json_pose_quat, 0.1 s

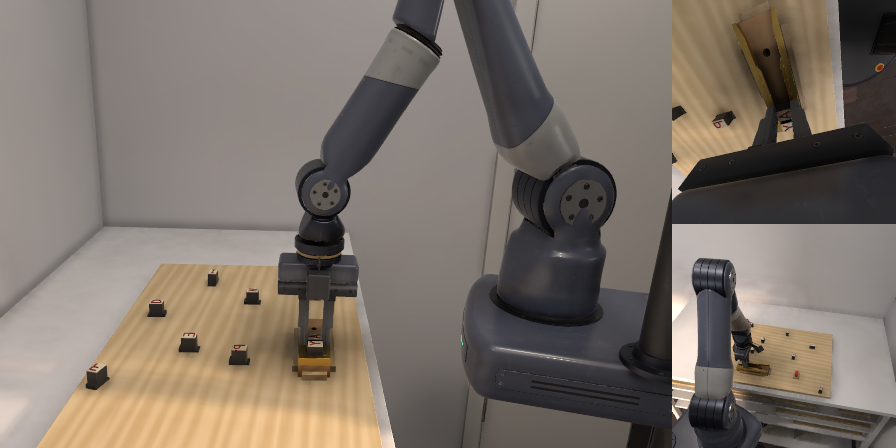R 387 125 864, 1 0 -100, -96 -28 -1, 21. Base. Camera 188 870 1269, 22 -93 -29, -97 -24 4
{"arm": {"position": [0.387, 0.125, 0.864], "rotation": [0.004, -0.800, 0.600, -0.006], "gripper": 0.021}, "base": [0.000, 0.000, 0.000]}

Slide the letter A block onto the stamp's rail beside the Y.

{"arm": {"position": [0.385, 0.131, 0.864], "rotation": [0.005, -0.800, 0.600, -0.005], "gripper": 0.000}}
